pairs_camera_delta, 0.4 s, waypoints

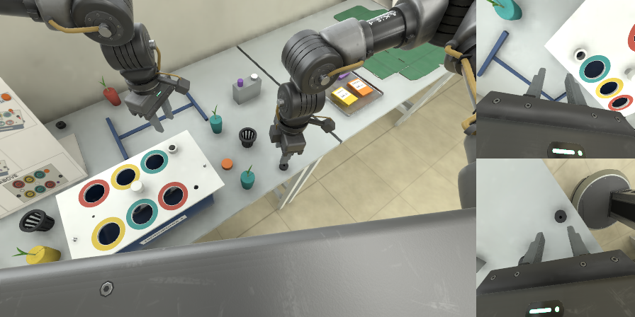R 125 -18 606, 0 49 87, 14 86 -49, 44. L -198 -99 565, 0 49 87, -39 80 -45, 38. Base. Camera 1443, 0 -49 -87

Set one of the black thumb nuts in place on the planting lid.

R: position x=+16 y=+22 z=+14 rotation rx=-0.1 ry=-6.4 rz=-11.4 | L: position x=-136 y=+5 z=-28 rotation rx=+0.0 ry=+0.1 rz=+0.0 | base forward=+0 left=+0 turn_left=+0.0
